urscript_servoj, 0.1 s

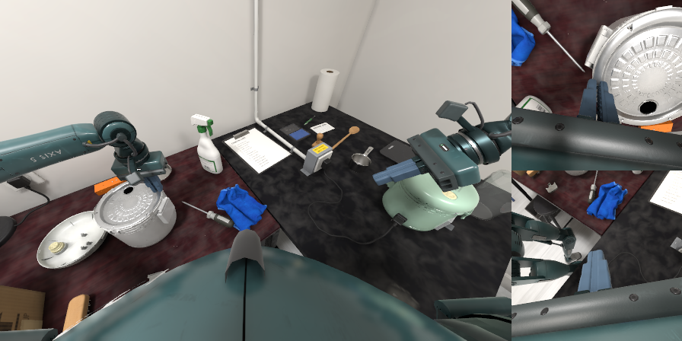R joints 85 97 -83 122 -49 68 -63, 336 -287 296, 11 70 -71, 99 -17 -1, 0. L joints 80 61 -89 108 -97 85 -121, 435 284 165, 1 1 -100, -19 98 1, 4. Torso joints 404. Base. Head -2 47. Camera 109 -3 581, 68 -3 -74, -4 -100 0
servoj([1.4842, 1.6959, -1.4438, 2.1251, -0.8566, 1.1885, -1.0957]) # right
rq_move(255) # right
servoj([1.4046, 1.0578, -1.5472, 1.8849, -1.6975, 1.4809, -2.1185]) # left
rq_move(246) # left
set_torso([0.404])
set_base([0.000, 0.000, 0.0000])
set_head([-0.0435, 0.8270])

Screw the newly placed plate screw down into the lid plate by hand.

rq_move(248) # right
servoj([1.4064, 1.0557, -1.5458, 1.8801, -1.6920, 1.4877, -2.6086]) # left
rq_move(255) # left
set_base([0.000, 0.000, 0.0001])
